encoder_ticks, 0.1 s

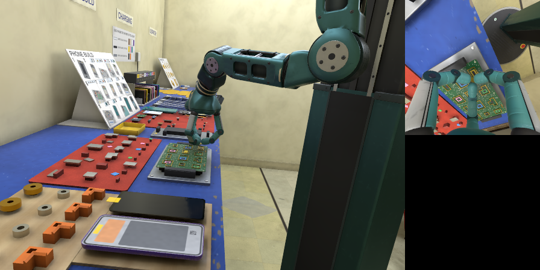R joints 61 -17 109 -18 -56 -151, 185 -245 36, 0 0 -100, -10 100 0, 8, tips 0 -13 136, 10 6 137, -11 6 137. Torso joints 813. Base. Camera 474 456 262, -38 -89 -25, -93 37 9
2738,1859,3291,1842,1408,329,8,0,-13,136,10,6,137,-11,6,137,813,0,0,2048

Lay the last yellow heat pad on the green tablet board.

2735,1866,3262,1798,1407,406,0,0,-12,135,8,4,136,-9,5,136,813,0,0,2048
